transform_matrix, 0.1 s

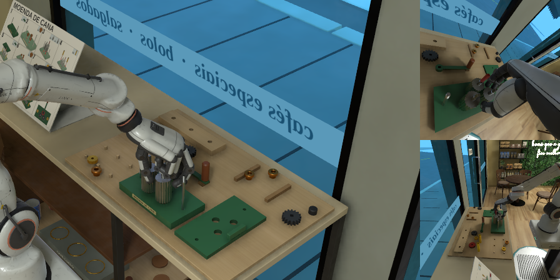R 491 -22 116, 1 0 -100, 74 -68 0, 46, tips 21 32 177, 34 100 179, 8 100 179, -14 60 81, -31 58 74. Base. Camera -379 -1063 1176, 58 58 -57, 73 -68 5
matrix: 0.678 0.735 0.006 0.491 0.735 -0.678 -0.001 -0.022 0.004 0.005 -1.000 0.116; gripper: 0.046; thumb: 0.021 0.032 0.177; index: 0.034 0.100 0.179; middle: 0.008 0.100 0.179; ring: -0.014 0.060 0.081; little: -0.031 0.058 0.074
base: 0.000 0.000 0.000

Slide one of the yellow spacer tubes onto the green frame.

matrix: 0.678 0.735 0.006 0.491 0.735 -0.678 -0.001 -0.022 0.004 0.005 -1.000 0.141; gripper: 0.045; thumb: 0.021 0.034 0.176; middle: 0.008 0.100 0.178; ring: -0.014 0.058 0.087; little: -0.031 0.057 0.079
